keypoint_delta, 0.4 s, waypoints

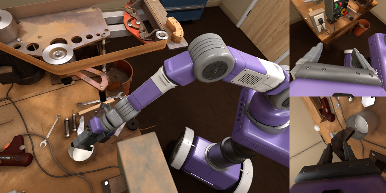R -150 654 182, -71 58 -39, 58 80 14, 36. L 513 455 -124, -66 67 35, 47 0 88, 94. Camera 1567, 11 85 52, 99 -13 0

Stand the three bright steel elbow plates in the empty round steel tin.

R496516501500502514457446494 L500500500
